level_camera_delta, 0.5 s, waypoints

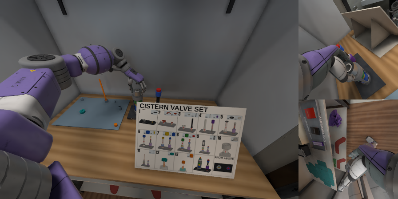R 121 663 -100, -75 12 65, 22 97 6, 96, tips 15 -12 123, 21 106 124, 4 106 125, -13 107 122. L -72 331 513, 1 100 1, -97 1 22, 43, tips 17 -17 124, 24 -74 126, 7 -74 126, -10 -43 56. Base. Head 35 37. Camera 1340, 0 61 79, 100 0 0

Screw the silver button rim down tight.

R500500500t500500500i500500500m500500500r500500500 L500500501500450501509t500506500i500494500m500494500r500500502 B500500500
